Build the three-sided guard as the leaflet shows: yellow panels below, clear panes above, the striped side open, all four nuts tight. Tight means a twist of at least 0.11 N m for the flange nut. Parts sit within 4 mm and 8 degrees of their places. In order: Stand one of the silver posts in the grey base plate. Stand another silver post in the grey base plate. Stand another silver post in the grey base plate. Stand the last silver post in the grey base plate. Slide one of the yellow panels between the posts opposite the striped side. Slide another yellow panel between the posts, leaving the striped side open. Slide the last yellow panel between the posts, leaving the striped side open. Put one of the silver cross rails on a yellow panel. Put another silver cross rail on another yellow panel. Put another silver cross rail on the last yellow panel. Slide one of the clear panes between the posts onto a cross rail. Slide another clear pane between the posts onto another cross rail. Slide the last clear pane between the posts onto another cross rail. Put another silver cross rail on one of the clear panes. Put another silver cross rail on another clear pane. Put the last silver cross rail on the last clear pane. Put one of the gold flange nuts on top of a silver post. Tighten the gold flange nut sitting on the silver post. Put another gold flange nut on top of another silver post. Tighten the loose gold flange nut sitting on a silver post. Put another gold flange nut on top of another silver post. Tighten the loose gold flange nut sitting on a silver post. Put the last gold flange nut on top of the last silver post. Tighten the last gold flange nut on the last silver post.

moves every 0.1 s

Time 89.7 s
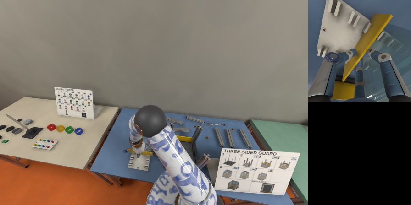C542 R474695333502599511514488598012t500485647i511506647m487507647e496559299

R500500500t500506500i495497500m505498500
Rt500501500i495497500m505498500
Ri494496499m505497499
Rm506496499
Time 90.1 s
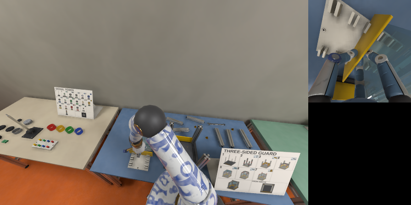C542 R474695333502599512514488598005t500486648i507505648m492505647e496559299

Rt500505498i495497497m503498498
Rt500510496i490494493m509495494
Rt500515493i484491489m514492490
R500499500t500515492i483489487m516490489
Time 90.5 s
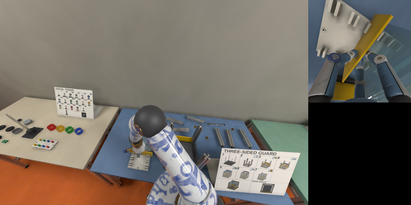C542 R474695333502599511514488598001t500488647i505504647m494505646e496559299

R500492500
R500484500
R501481500
R500482500
